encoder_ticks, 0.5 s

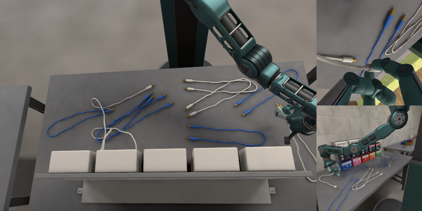R joints -43 55 44 -2 -94 -158, 421 360 862, -54 -20 -82, -77 -29 57, 21, tips 0 29 106, 12 7 152, -11 6 152. Torso joints 620. Base. Camera 685 -52 1799, -33 -10 -94, 2 99 -11
1557,2670,2552,2028,978,255,21,0,29,106,12,7,152,-11,6,152,620,0,0,2048

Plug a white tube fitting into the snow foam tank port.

1558,2669,2541,2028,990,255,17,0,29,106,-9,-5,139,10,-6,138,671,0,0,2048
